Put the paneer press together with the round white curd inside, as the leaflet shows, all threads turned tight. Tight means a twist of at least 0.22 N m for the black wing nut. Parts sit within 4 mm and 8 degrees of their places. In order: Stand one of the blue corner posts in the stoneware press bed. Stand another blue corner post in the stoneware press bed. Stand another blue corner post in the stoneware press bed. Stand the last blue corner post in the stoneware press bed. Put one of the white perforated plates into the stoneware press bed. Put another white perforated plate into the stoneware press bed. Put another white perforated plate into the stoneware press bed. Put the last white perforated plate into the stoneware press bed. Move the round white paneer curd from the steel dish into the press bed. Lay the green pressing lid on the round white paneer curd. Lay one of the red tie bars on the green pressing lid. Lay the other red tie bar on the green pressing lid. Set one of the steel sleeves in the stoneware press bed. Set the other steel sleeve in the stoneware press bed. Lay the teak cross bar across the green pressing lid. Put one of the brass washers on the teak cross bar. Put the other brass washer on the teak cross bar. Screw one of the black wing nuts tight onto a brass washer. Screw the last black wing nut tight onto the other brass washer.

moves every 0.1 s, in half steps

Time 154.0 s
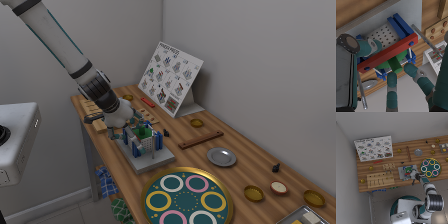C529 R469616431529584546564447556052t500460647i611464631m518525646r482524646l391464633e393482384

R497464520500512506500t500488500m507511500r492512500
R496464539501516509500t500489500m507510500r492510500l497499497
R497464548500520511500t500489500i501500499m507510500r493510500
R498468551500520511500t500489500m507510500r493510500
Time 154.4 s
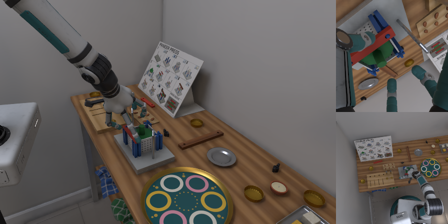C529 R468609440529586542574452548081t500446647i612463629m526537647r473537647l388463629e386481384

R495478558501522513500t500488500m507510500r493510500
R494488564501522513500t500488500m507510500r493510500
R494494566499522513500t500489500m508510500r493510500
R494496566499522513500t500489500m508510500r493510500
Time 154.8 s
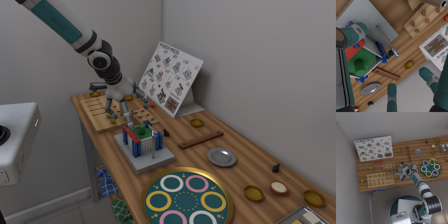C529 R466607454527589536584460536109t500431647i613463629m535548647r465548647l388463629e388482387

R493496568498522512500t500489500m507510500r493510500
R495496569497522514500t500488500m507510500r493510500
R493496573499524515500t500490500m507510500r493510500
R493498585496528516500t500492500m507510500r493510500
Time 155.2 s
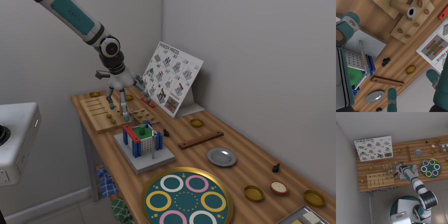C529 R465607468524592530592468523135t500419647i613463629m543559647r458559647l388463629e393484395

R492498600493532519500t500493500m507509500r493509500
R493498613492534521500t500493499m507509499r493509499
R492498621491536522500m506508499r494508499
R492498621489536524500t500498500
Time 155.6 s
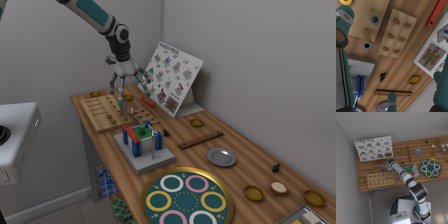C529 R463607495514598516599486498158t500410646i613463629m552571646r448571646l388463629e402490412

R491496619487536523500m502503500r498503500
R492498610488532519500
R492500600489528517500
R493502590489524517500
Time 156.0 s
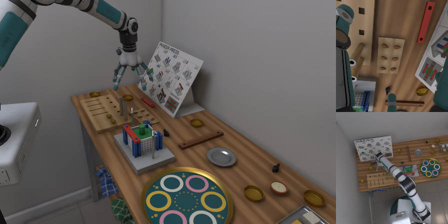C529 R460607518502600503597499475158t500410647i613463629m553573646r447573646l388463629e409505432

R495518586492520514500
R495538586494514510500
R493562573495510507500
R495588545
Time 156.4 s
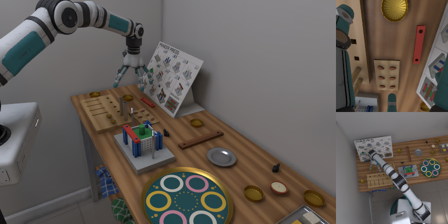C529 R459619535495600497594504465158t500410647i613463629m553573646r447573646l388463629e415527448

R498592521
R500570506
R500540500
R499516497
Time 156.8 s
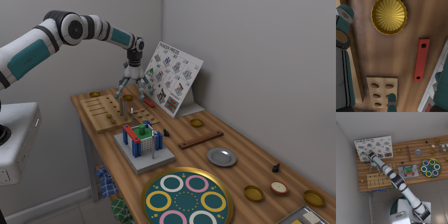C529 R459632537495600498594504465158t500410647i613463629m553573646r447573646l388463629e416537452

hold
hold
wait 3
R497496497
R497494497
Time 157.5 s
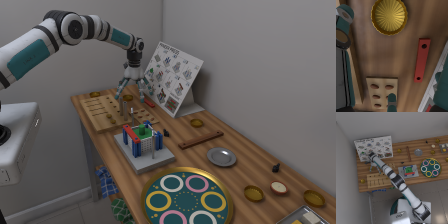C529 R459632537495600499594504465158t500410647i613463629m553573646r447573646l388463629e416537452

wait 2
R499498497
Rt500494497r496505497
Rt500489494r495507496
Rt500488493
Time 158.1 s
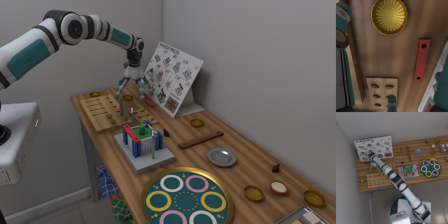C529 R459632537495600499594504465158t500407645i613463629m553573646r445575645l388463629e416537452

Rt500489493r495506496
Rt500489492r495506495
Rt500489492r496506495
Rt500490492r496506495
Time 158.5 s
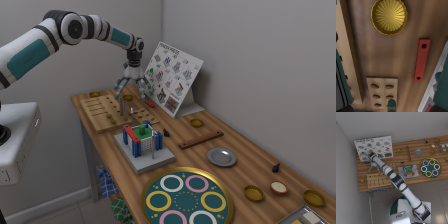C529 R459632537495600499594504465158t500390635i613463629m553573646r439583639l388463629e416537452

Rt500493494r496506495
Rt500495495r496506495
Rt500497497r496506495
Rt500498498r496506495
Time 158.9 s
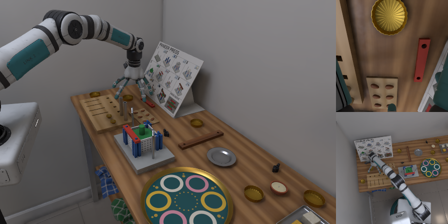C529 R459632537495600499594504465158t500382628i613463629m553573646r435590634l388463629e416537452

Rr496505495
hold
R499498497
R498508499
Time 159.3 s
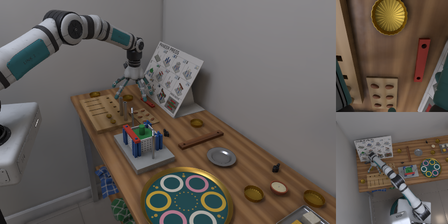C529 R459632537495600499594504465158t500382627i613463629m553573646r431595629l388463629e416537452

R496520499
R496534499
R499540497
R499532497
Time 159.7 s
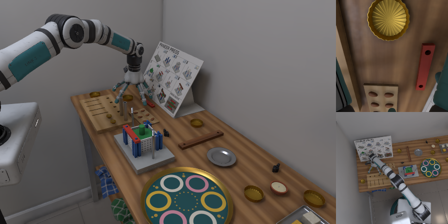C529 R459639537495600498594504465158t500382627i613463629m553573646r431595629l388463629e417540453

R499520497
R496506494
R492500488
R487496478
